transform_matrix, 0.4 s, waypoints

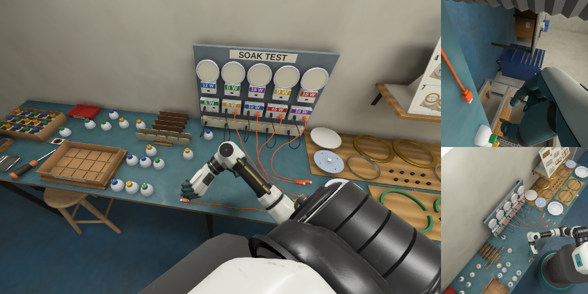R 390 -127 93, 60 57 -56, -69 72 0, 13, tips 15 27 125, 16 67 126, 6 44 74, -10 40 66, -21 39 60. Base. Head -36 50. Camera 54 -49 717, 52 -38 -77, -59 -81 0
matrix: -0.400 -0.694 0.599 0.390 -0.391 0.720 0.573 -0.127 -0.829 -0.005 -0.559 0.093; gripper: 0.013; thumb: 0.015 0.027 0.125; index: 0.016 0.067 0.126; middle: 0.006 0.044 0.074; ring: -0.010 0.040 0.066; little: -0.021 0.039 0.060
base: 0.000 0.000 0.000
head: -0.629 0.868

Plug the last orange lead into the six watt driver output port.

matrix: -0.387 -0.725 0.570 0.383 -0.408 0.689 0.599 -0.120 -0.827 -0.001 -0.563 0.071; gripper: 0.014; index: 0.015 0.067 0.125; ring: -0.010 0.040 0.065
